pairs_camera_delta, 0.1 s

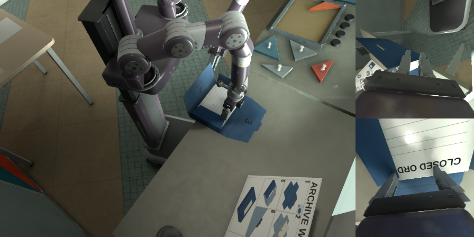R 252 -42 1135, 2 46 89, 58 -73 36, 93. L 173 -262 1209, -28 85 45, 57 -22 79, 24. Base. Camera 1029, -11 -48 -87

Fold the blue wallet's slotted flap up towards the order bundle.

R: position x=+0 y=+2 z=+4 rotation rx=-0.1 ry=-0.2 rz=+0.5 grip=+1 | L: position x=+16 y=+5 z=+8 rotation rx=-5.9 ry=+3.6 rz=+5.0 grip=+15 | base forward=+0 left=+0 turn_left=+0.0
